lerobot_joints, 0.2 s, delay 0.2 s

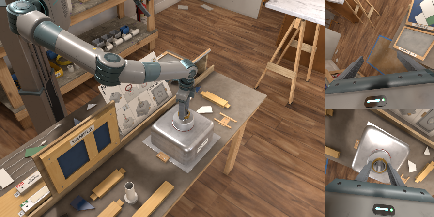R joints 78 32 -97 64 -94 73 -127, 734 -281 1002, 0 0 -100, 32 95 0, 57. L joints 53 88 -67 134 -137 78 50, 492 531 1152, 47 33 -82, 3 -93 -36, 128. Torso joints 928. Base. Camera 686 -1261 1979, -4 72 -70, 100 6 0
{"right_j1.pos": 78.0, "right_j2.pos": 31.5, "right_j3.pos": -97.0, "right_j4.pos": 64.3, "right_j5.pos": -93.8, "right_j6.pos": 73.2, "right_j7.pos": -127.4, "right_grip.pos": 44, "left_j1.pos": 53.4, "left_j2.pos": 87.6, "left_j3.pos": -67.5, "left_j4.pos": 134.0, "left_j5.pos": -136.6, "left_j6.pos": 77.7, "left_j7.pos": 50.1, "left_grip.pos": 100, "t1.pos": 928.1, "forward.pos": 0.0, "left.pos": 0.0, "turn_left.pos": 0.0}

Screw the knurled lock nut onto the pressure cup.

{"right_j1.pos": 77.3, "right_j2.pos": 31.0, "right_j3.pos": -96.4, "right_j4.pos": 63.2, "right_j5.pos": -94.3, "right_j6.pos": 73.5, "right_j7.pos": -100.8, "right_grip.pos": 37, "left_j1.pos": 53.4, "left_j2.pos": 87.5, "left_j3.pos": -67.5, "left_j4.pos": 133.9, "left_j5.pos": -136.6, "left_j6.pos": 77.8, "left_j7.pos": 50.0, "left_grip.pos": 100, "t1.pos": 928.1, "forward.pos": 0.1, "left.pos": 0.1, "turn_left.pos": 0.0}
